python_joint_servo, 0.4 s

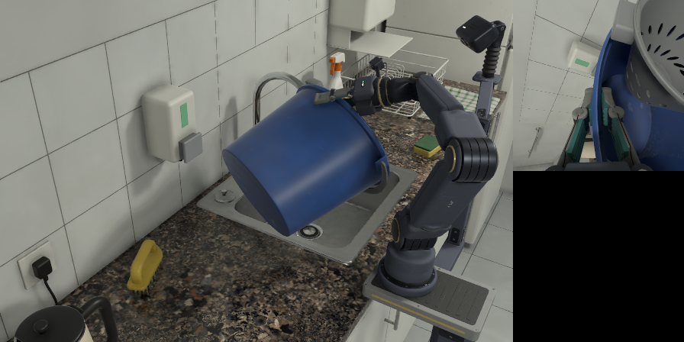R joints 53 -36 -3 132 70 65 -26, 388 -77 1335, 94 16 -31, -19 -52 -83, 8. Camera -133 991 1877, 47 -71 -53, -84 -55 -1
arm.servo_j([0.927, -0.636, -0.059, 2.295, 1.224, 1.133, -0.449])
arm.gripper.move(0.008)

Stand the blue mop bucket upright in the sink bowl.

arm.servo_j([0.907, -0.676, -0.043, 2.289, 1.163, 1.029, -0.382])
arm.gripper.move(0.000)
